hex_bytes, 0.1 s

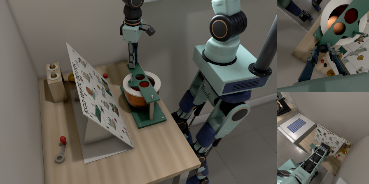R -23 588 823, 0 100 0, -25 0 -97, 32. Base. Camera 758, 0 69 72, 100 0 0

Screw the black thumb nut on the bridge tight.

8027FE7FB80381957AC54800800800
